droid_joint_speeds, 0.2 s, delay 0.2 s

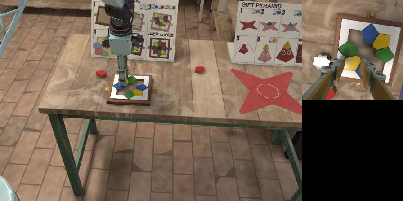R joints 25 46 104 0 29 64, 727 -332 48, 0 0 -100, -100 -1 0, 43. Torso joints 151. Base. Camera -282 -487 909, 71 2 -70, 5 -100 3

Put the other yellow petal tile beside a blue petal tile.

[0.00, 0.00, 0.00, 0.00, -0.01, 0.00, 0.67, 0.000, 0.000, 0.000, 0.00]
